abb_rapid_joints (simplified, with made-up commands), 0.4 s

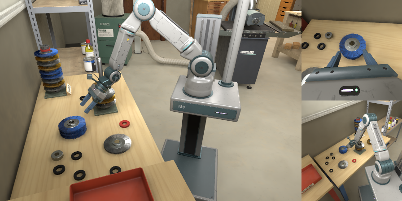R joints 86 45 15 114 141 24 7, 314 -550 126, 55 -51 -67, -69 -73 0, 70. Torso joints 508. Base. Camera 1102 27 730, -82 -23 -52, -28 96 1
MoveAbsJ [85.6,45.1,15.4,114.2,141.2,24.4,6.6], v10, fine, tool0;
g_MoveTo 69.5;
Set_torso [508.1];
Set_base [0.0,0.0,0.0];

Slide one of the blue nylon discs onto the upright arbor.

MoveAbsJ [79.8,52.9,14.6,101.2,145.8,21.0,6.6], v200, fine, tool0;
Set_base [0.1,0.0,0.0];
